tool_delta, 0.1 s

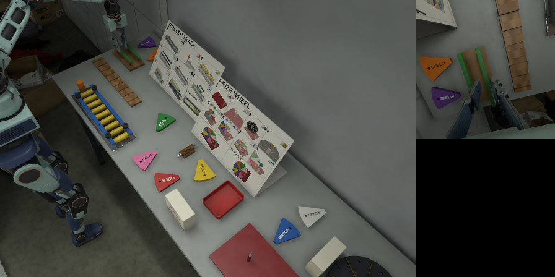R -436 1125 1422, 0 100 0, -78 0 -62, 26. Base. Camera 1223, 1 80 59, 100 -1 0

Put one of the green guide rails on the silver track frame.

R502501509 B500500500
